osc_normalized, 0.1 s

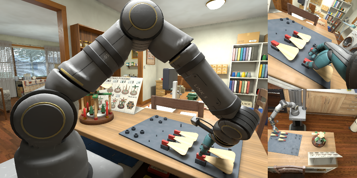R 423 -256 899, 6 41 -91, 99 -14 0, 22, tips 13 22 105, 20 57 105, 5 56 105. Base. Camera -77 -289 1190, 83 53 -16, 54 -84 0

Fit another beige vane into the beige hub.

[0.000, 0.000, -0.026, 0.000, 0.000, 0.000, 0.46, 0.000, 0.000, 0.000, 0.000, 0.000, 0.000, 0.000, 0.000, 0.000, 0.000, 0.000, 0.000]
